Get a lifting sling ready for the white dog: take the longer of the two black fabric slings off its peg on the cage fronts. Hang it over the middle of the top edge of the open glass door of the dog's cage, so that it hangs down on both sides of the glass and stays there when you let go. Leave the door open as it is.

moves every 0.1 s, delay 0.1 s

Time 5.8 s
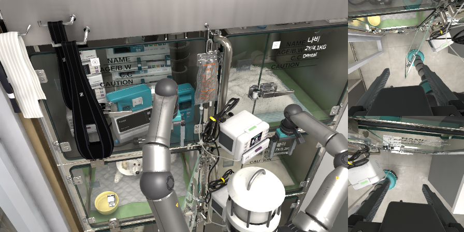C539 R618733464500600500598500519080e643677402 L498677421500600501598500520080e492652362

hold
R500498500 L500498500
R500492500e500492500 L500492500e500492500
R500484500e500484500 L500485500e500484499
R500478500e500479500 L500478500e500479500
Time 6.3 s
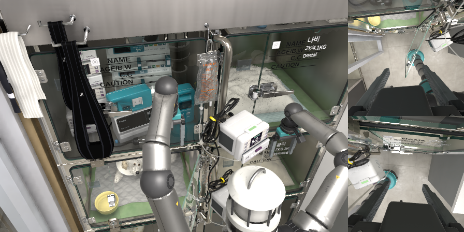C539 R618729464500600500598500519080e643673402 L498674421500600500598500520080e492648362

R500474500e499477500 L500474500e506478502
R500474500e499477500 L500474500e506477501
R500477500e499477500 L500476500e502477499
R500478500e500478500 L500478500e500478499
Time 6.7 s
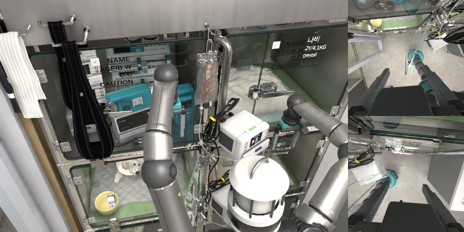C539 R618717464500600500598500519080e643663402 L498662421500600501598500520080e494639363

R499478500e500478500 L500478500e500478500
R500479500e500478500 L500479500e500478500
R500480500e500479500 L500480500e500479500
R500480500e500480500 L500480500e500480500
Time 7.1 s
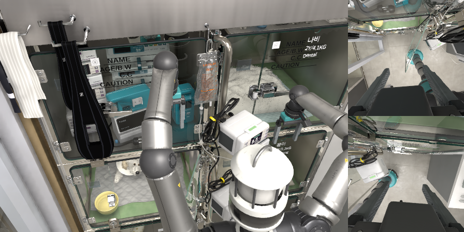C539 R618709464500600500598500519080e643654402 L498654421500600500598500520080e493629363

R500483500e501480500 L500482500e495481500
R500489500e502484500 L500489500e493484498
Le496492498
L500499500
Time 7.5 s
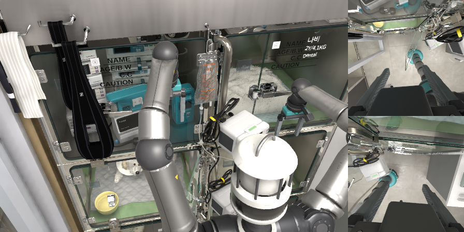C539 R617704464500600500598500519080e643648402 L498649421500600500598500520080e492623362

hold
hold
L500500500
L499500500
L497499501502499502500
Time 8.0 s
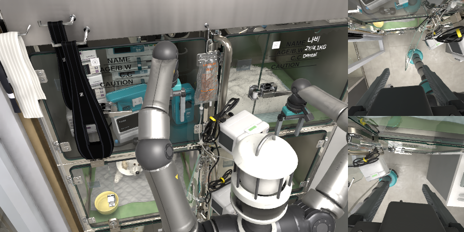C539 R618704464500600500598500519080e643648402 L498649421500600500598500520080e492623362

L494497502504497504500e496499495
L490495503507496506500e493499493
L485494504509495508500e492500490
L482493504511493511500e491500488
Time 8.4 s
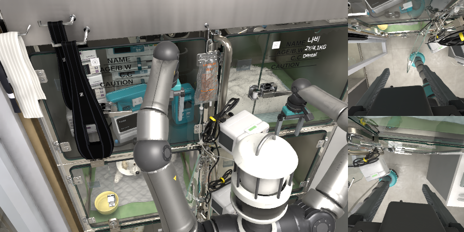C539 R618704464500600500598500519080e643648402 L493647422491599509596507525080e490623359

L481491505512492512500e489501488
L480491506513492512500e488502489
L479491506513492512500e487503490
L479490505513492512500e487504492
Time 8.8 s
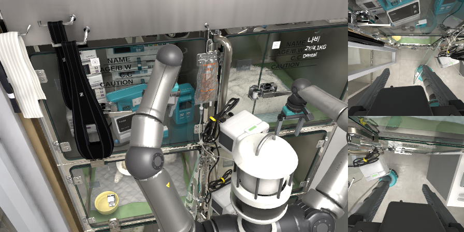C539 R618704464500600500598500519080e643648402 L485643424471593525590518539080e485624354

L480490505513492512500e487505494
L481490505513492512500e487506496
L480490505512492513500e486506498
L480490505512492513500e486507500
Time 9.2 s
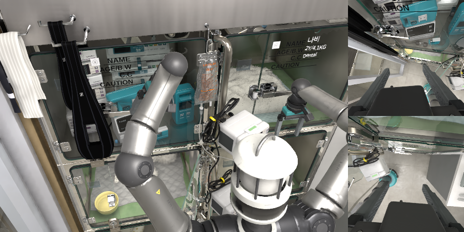C539 R618704464500600500598500519080e643648402 L477639426454582536582524551080e479626352

L480490505513492512496e488507499
L480489504513492512500e489507499
L480488503513492512496e490506500
L480489503512492512500
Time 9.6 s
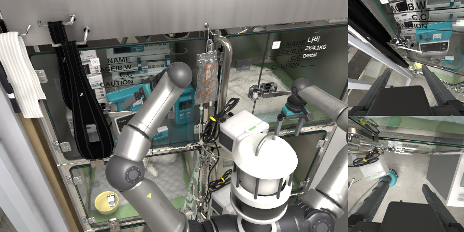C539 R618704464500600500598500519080e643648402 L469635428436564543571527565072e474629352

L481489503512492512496
L481489503513492512500e492506502
L481488503513492512496e491507503
L481488503512492512500e494505502
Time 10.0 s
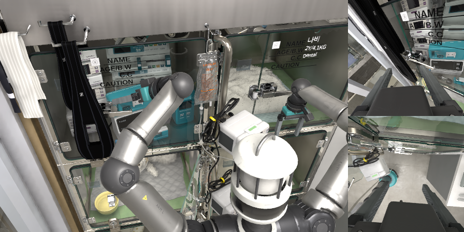C539 R618704464500600500598500519080e643648402 L460629429420540544556525579064e471631352

L481488502513492513496e494504502
L482489502513492513500e494505504
L482488501513492512496e494506506
L482488501512492512500e495506506
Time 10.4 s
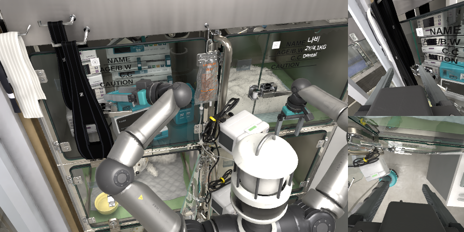C539 R618704464500600500598500519080e643648402 L453625430410519540543519588056e468633353

L482488501512492512496e495506507
L483488501513492512500e493509510
L484489501513492512500e494508510
L485490501511493511500
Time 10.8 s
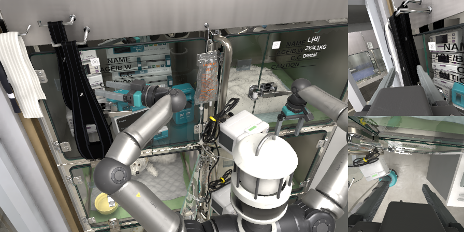C539 R618704464500600500598500519080e643648402 L445620430405496530530508595052e465637357

L488492500509494509500
L492494499506496506500
L496496500503498504500
hold
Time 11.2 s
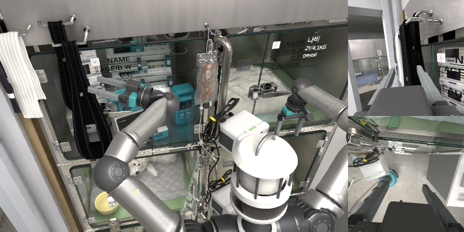C539 R618704464500600500598500519080e643648402 L441616430404482522522501598052e465637358

hold
hold
L496499501
L491497503501499500500
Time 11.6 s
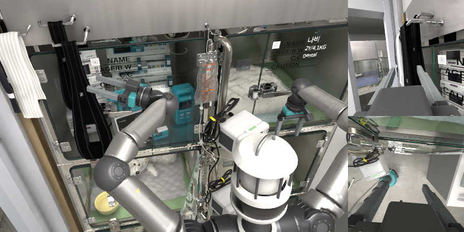C539 R618704464500600500598500519080e643648402 L440616430404481522522501598052e465637358

L484494506
L479493509
L475493508
L474494507
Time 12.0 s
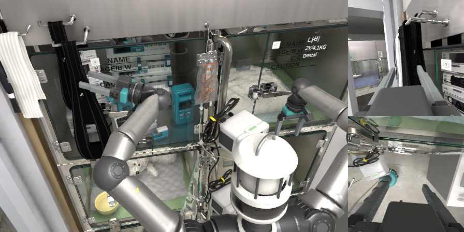C539 R618704464500600500598500519080e643648402 L430613433404481520521500598052e464639359

L475495506
L477496506e493508502
L482497505e493509503
L488498503e495507503
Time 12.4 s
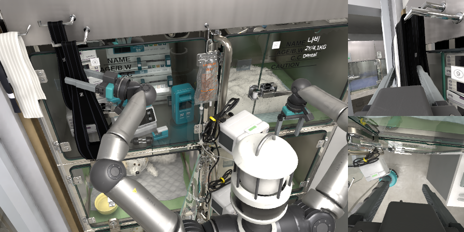C539 R618704464500600500598500519080e643648402 L422611435404481520521500598052e461642360

Le497504501
L499499500
hold
L500500500500500499460
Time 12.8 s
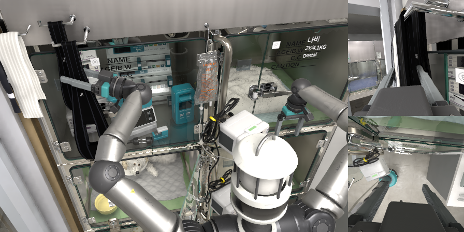C539 R618704464500600500598500519080e643648402 L420611435404481520521500598052e461643361

L501500500500500499460
L501500500500500500460
L500500500500500500460
L500500500500500500467
